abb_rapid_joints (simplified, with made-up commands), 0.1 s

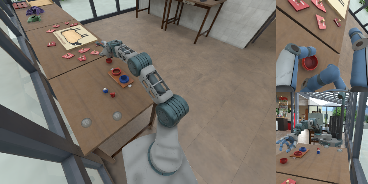R joints 26 -48 58 46 5 24 91, 900 176 106, 76 21 -62, 27 -96 1, 46, tips 0 -32 158, 93 0 158, 0 32 157, 24 0 98. Torso joints 486. Base. Camera 13 144 651, 59 -16 -79, -26 -96 0
MoveAbsJ [25.5,-47.6,58.3,46.4,5.5,23.5,91.4], v10, fine, tool0;
g_MoveTo 45.5;
Set_thumb [0.0,-32.4,157.6];
Set_index [93.2,0.0,157.6];
Set_middle [0.0,32.1,157.2];
Set_ring [23.5,0.0,98.4];
Set_torso [486.4];
Set_base [0.0,0.0,0.0];

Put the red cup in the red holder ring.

MoveAbsJ [25.1,-47.1,61.0,46.4,5.4,20.3,91.7], v200, fine, tool0;
g_MoveTo 45.8;
Set_thumb [0.0,-33.1,157.5];
Set_index [93.1,0.0,157.6];
Set_middle [0.0,32.5,157.3];
Set_ring [23.4,0.0,99.0];
Set_base [0.2,0.0,0.0];
